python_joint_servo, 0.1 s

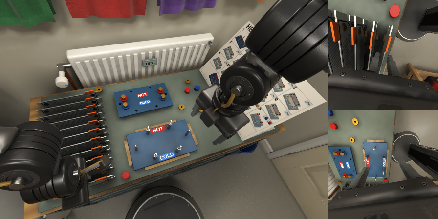R joints 114 17 -113 135 -63 5 -80, 372 -134 249, 0 1 -100, -97 -25 0, 88. L joints 89 30 -125 131 -62 -23 94, 349 229 86, 0 0 -100, -100 1 0, 22. Torso joints 815. Base. Camera 267 73 638, 42 -25 -87, -32 -94 12
right.servo_j([1.982, 0.297, -1.979, 2.351, -1.094, 0.090, -1.398])
right.gripper.move(0.088)
left.servo_j([1.560, 0.529, -2.186, 2.280, -1.082, -0.396, 1.644])
left.gripper.move(0.022)
torso.move(0.815)
base.move(0.000, 0.000, 0.000)

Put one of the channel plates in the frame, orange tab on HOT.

left.servo_j([1.563, 0.528, -2.185, 2.282, -1.083, -0.395, 1.648])
left.gripper.move(0.000)
